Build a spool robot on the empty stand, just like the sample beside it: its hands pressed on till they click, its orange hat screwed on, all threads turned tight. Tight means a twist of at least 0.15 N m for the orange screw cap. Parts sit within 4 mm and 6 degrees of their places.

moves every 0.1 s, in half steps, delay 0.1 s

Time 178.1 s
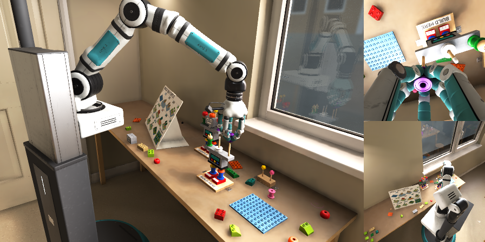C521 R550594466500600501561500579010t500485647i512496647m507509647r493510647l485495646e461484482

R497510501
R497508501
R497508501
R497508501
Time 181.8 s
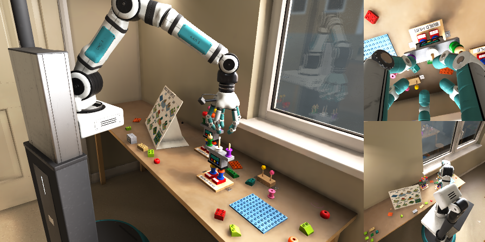C521 R544588473500600500559500581052t500466646i532490646m520527646r480527646l468489646e454478485

R410494594500494500500
R410506594499492502500
R410512594499492502500
R411514592502492501500
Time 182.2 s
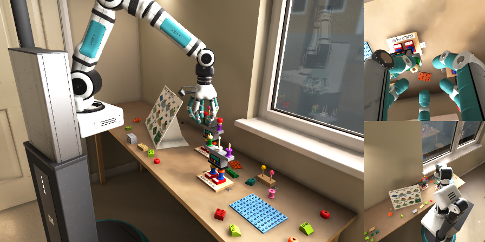C521 R522586496500600499554501584052t500466646i532490646m520528646r480527646l468489646e439469493

R413516593502492501500
R415516594502490501500
R415516597502490501500
R417516598500490500500
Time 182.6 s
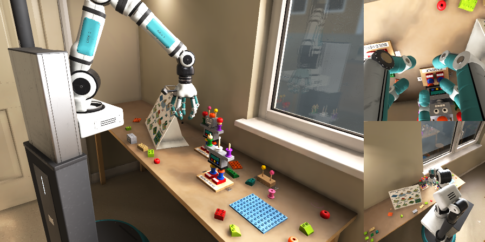C521 R503590517500600499548501588052t500466646i532490646m520528646r480527646l468489646e427465498

R421516599500490500500
R425516601502490501500
R427516605502490501500
R428518606502490501500
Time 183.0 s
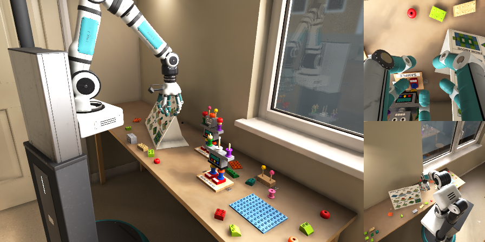C521 R486594539501600499542501591052t500466646i532490646m520528646r480527646l468489646e420463502

R432518608502490501500
R436516609502490501500
R439516611502490501500
R440518614502490501500
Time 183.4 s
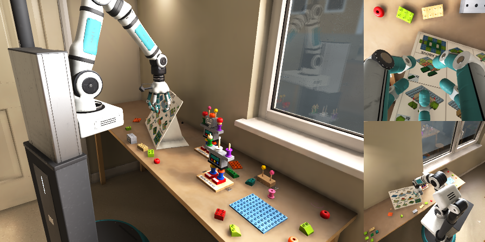C521 R471597563501600498535502594052t500466646i532490646m520528646r480527646l468489646e419464509

R443518616502490501500
R448516617502490501500
R451516619502490501500
R454516621502490501500
